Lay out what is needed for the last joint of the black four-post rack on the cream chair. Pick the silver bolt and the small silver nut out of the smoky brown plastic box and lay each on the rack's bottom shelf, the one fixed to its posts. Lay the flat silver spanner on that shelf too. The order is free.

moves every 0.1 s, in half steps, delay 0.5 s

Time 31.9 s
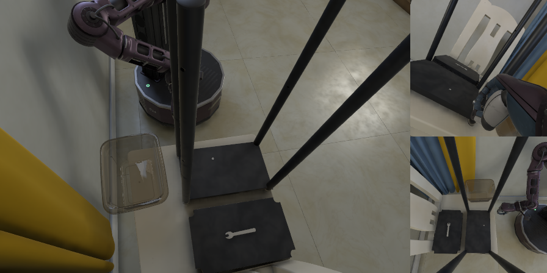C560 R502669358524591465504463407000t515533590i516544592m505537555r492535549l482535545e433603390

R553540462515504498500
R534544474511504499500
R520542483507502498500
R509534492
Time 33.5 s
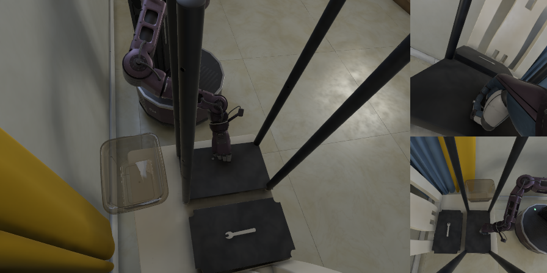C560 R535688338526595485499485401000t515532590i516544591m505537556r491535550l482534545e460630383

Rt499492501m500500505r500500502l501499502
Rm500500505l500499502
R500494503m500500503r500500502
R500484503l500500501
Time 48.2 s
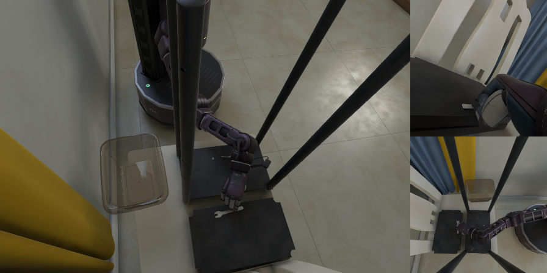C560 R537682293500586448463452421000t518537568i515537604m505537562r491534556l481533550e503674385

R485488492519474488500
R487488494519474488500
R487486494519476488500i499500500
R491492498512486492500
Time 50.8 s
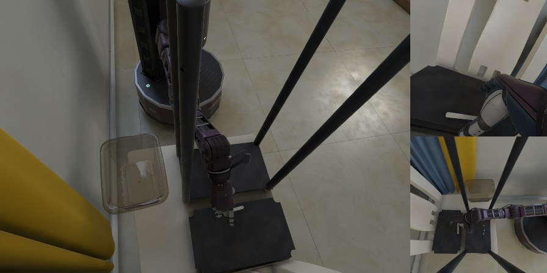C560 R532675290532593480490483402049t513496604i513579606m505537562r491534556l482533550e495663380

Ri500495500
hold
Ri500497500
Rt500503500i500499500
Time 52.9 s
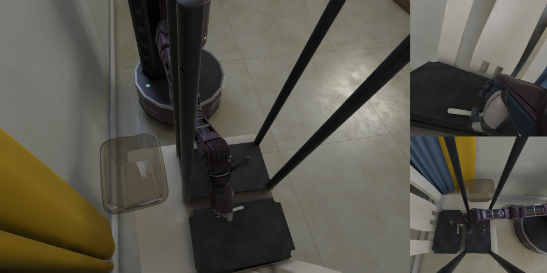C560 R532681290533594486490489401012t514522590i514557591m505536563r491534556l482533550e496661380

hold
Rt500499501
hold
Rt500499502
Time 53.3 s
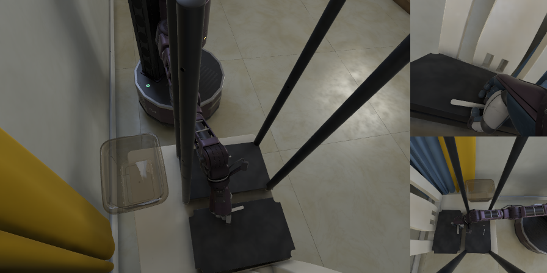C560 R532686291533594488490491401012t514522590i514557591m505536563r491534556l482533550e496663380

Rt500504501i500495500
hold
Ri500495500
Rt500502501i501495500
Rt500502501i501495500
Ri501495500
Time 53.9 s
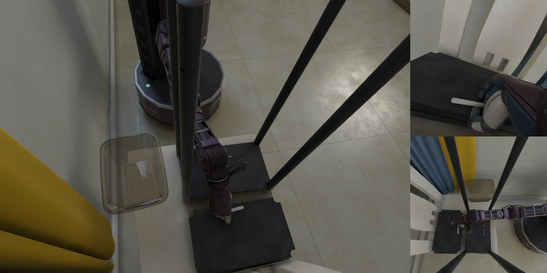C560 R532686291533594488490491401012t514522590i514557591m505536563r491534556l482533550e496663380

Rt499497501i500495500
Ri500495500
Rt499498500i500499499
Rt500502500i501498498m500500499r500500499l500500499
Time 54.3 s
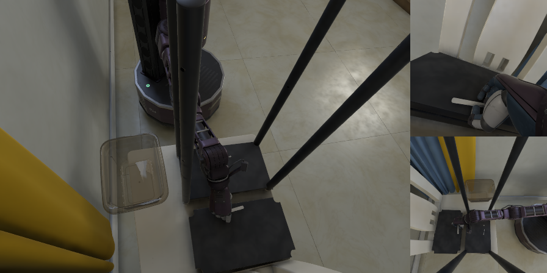C560 R533686291533594488490491401005t515526590i515551592m505536563r491534556l482533550e496663380

R500502503t500503499i501497497m500500497r500500497l500500498
R499494501
R499486501t500503500i500497499m500500497l501500498
R499478501m500500497r500500498l501500498
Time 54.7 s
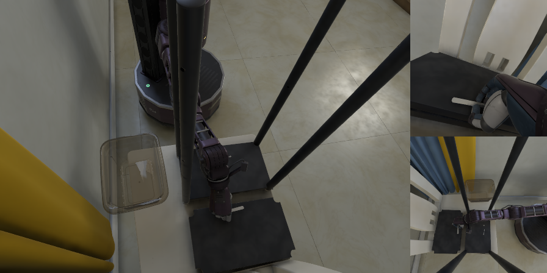C560 R533686291533594488490491401002t515526590i515546592m505536563r491534556l482533550e496663380

R500476503t500502500i500499500r500500498
R500478503m500500498l500501499
R501480501t500503499i501497500r500501499
hold
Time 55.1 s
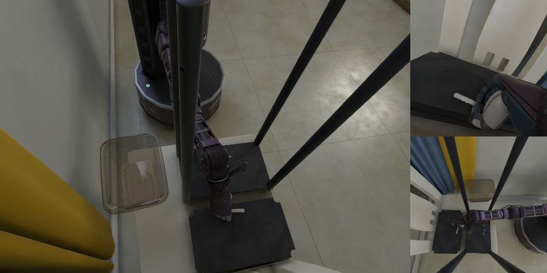C560 R532686291533594489490491401001t515527589i516545591m505536560r491534553l482533548e496662380

hold
R499498501
hold
hold
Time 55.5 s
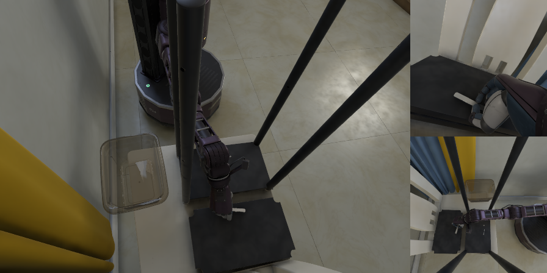C560 R533682291533594488490491401001t515527590i516545591m505537557r492534551l482533546e496660380

R501496511494500497500
R506492529487498494500
R510492546480494493500e452606511
R515490561472492489500e440604516
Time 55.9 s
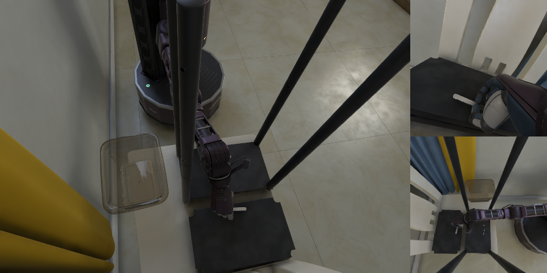C560 R533681291533594488490491401000t515528590i517545593m505537556r492535551l482534546e497659380

R517490571469490486500t500505498i500496497m500500501e439596523
R517488577469488486500e445586529
R518488573474484487500t500506498i500495497m500501499r500500499l500500499
R522494557487478494500t501506498r500501498
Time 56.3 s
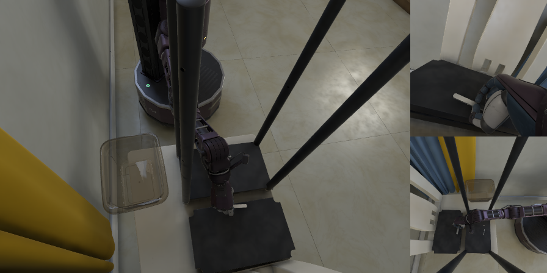C560 R534680294535592483491485402000t515528590i517544593m505537556r492535551l482534546e494667381

R523500540503474503500m500501498l500501498
R523504523516474509500
R522506512521474513500m500500499r500500499
R520506507521474516500e507454480
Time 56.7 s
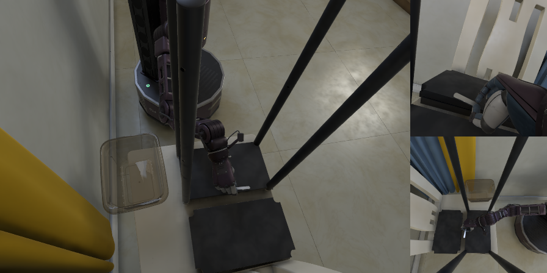C560 R537678308544583467495465406000t515528590i516545592m505536557r492535551l482534546e482687385

R519508506519474517500e503448479
R516514506519476517500e502450480
R514522505515480516500e504464487
R507526504508486509500e494480492
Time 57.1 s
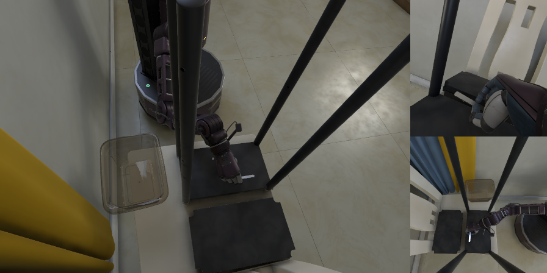C560 R542679315547585478512469406001t515528591i516545593m505538555r492535549l482535544e479690386

R503528503503494503500e486496498
R500526503t500505498i501496498e487504499
R501518501t500504498m500500501r500500501l500500501
R500506500
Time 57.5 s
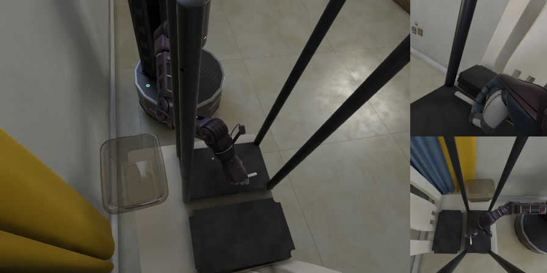C560 R545682317538592498532485406001t515528591i516545593m505538555r492535548l482535544e481680382

Rm500499502r500500502l501499501
Rl501499501
hold
hold
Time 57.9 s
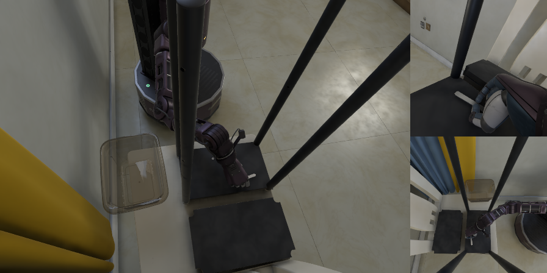C560 R546688317536593502536488408001t515528591i516545593m505538555r492535549l482535544e479678381

hold
Rt500503499i500497499
Rt500501500i500499500
Rt500498500i500502500
Rt500496500i500504500
Rt500493500i499509500
Rt499489501i499511499m500500503r500499502l500500501
R500500503t498490501i499508499m500500504r500498503
Rt497492500m500500504l500500501
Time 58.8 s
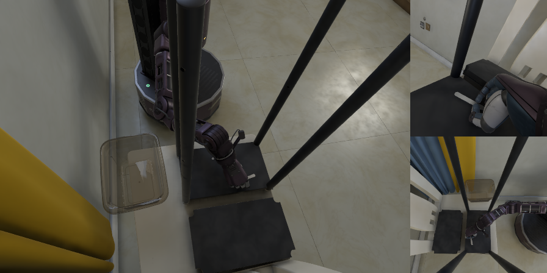C560 R546688317536593502536488408000t515528591i516545593m505536557r492535551l482534546e479679381

R499496501t497488499i499508499m500500503r500500502l500500501
R500478500t496479505i498518506r500500502l500500501e497482495
R499456507497500500500t496471510i498524513l500500501e488468489
R493436523490496502500t498478510i499521511r500500501l500500501e468466490
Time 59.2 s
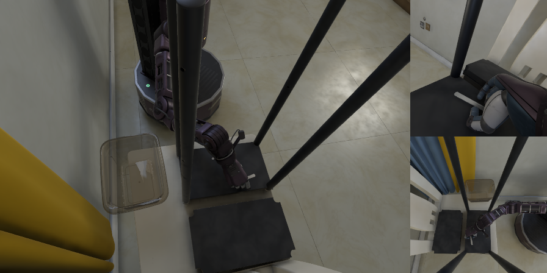C560 R546688317536593502536488408014t515519590i515556592m505536559r492534552l482534546e479679381

R487434542482492502500t501490506l500500501e443466492
R479452562475490504500t502501502i501505499l500500501e418472499
R476468578470488503500t502503501l500500501
R474476586468488503500l500499502
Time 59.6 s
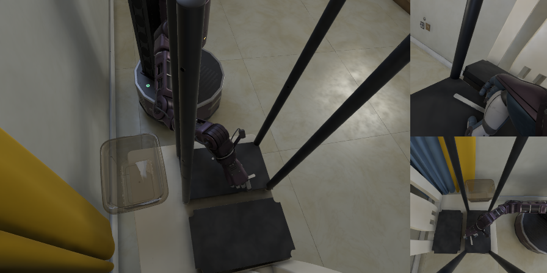C560 R546684317536593501536487408045t511498597i512575600m505536562r492533555l482534548e478676380

R475478588466488502500
R474476589465488501500
R475476585466490499500
R476478583469490499500
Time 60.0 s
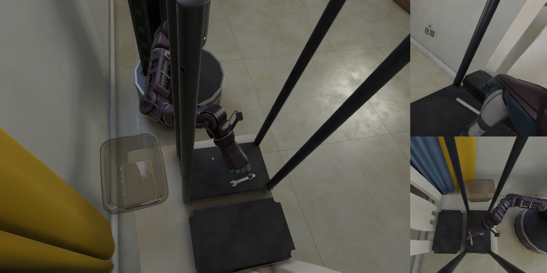C560 R542674328534593487542473413059t512489603i513586605m505536562r492534555l482534549e463670380

R480480576473492497500
R481482569474494496500
R487488553481494497500
R493492532
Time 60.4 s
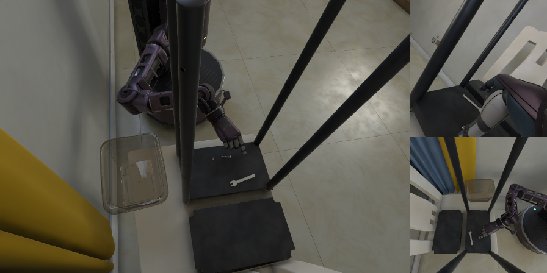C560 R537669345535588467548453426059t513489603i513585605m505536562r492534555l482533550e446663384

R499498510497498500500
hold
R501500501500500500500
hold
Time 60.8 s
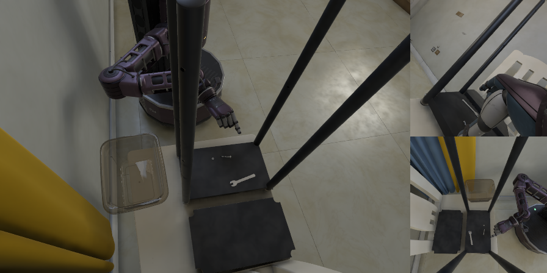C560 R533665359539579453550439438059t513489603i513585605m505536562r492534555l482533550e436648389

hold
hold
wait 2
R503500500
hold
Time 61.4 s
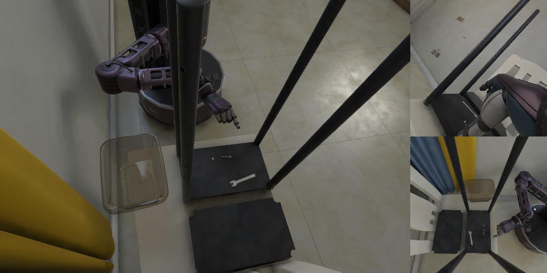C560 R533665360539579452550438439059t513489603i513586605m505536562r492534555l482533550e436647389

hold
hold
hold
hold
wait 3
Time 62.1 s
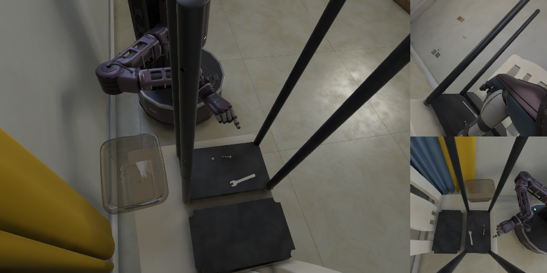C560 R533665360539579452550438439059t513489603i513586605m505536562r492534555l482533550e436647389

hold
hold
hold
hold
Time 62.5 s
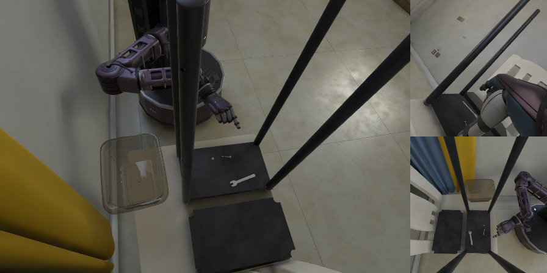C560 R533665360539579452550438439059t513489603i513586605m505536562r492534555l482533550e436647389

hold
hold
hold
hold
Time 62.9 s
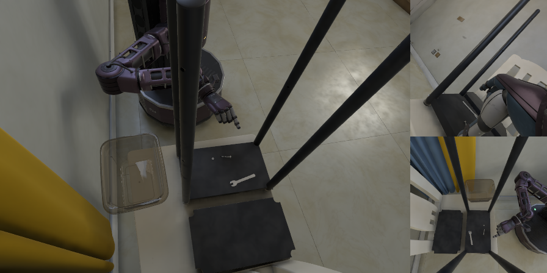C560 R533665360539579452550438439059t513489603i513586605m505536562r492534555l482533550e436647389

done
